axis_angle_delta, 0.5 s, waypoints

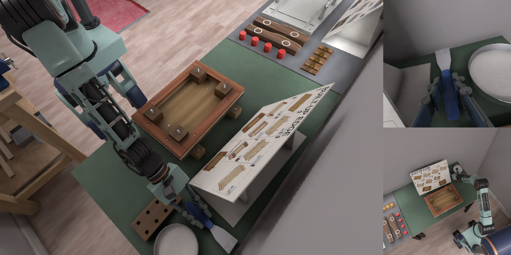R 769 -143 31, 77 0 -64, 0 -100 1, 25. Base. Camera 821 -193 706, -35 34 -87, 76 65 -5

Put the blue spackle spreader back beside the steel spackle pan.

position: 0.0 0.0 -0.8; rotation: -0.20 0.98 0.05 0.2; gripper: 0.0
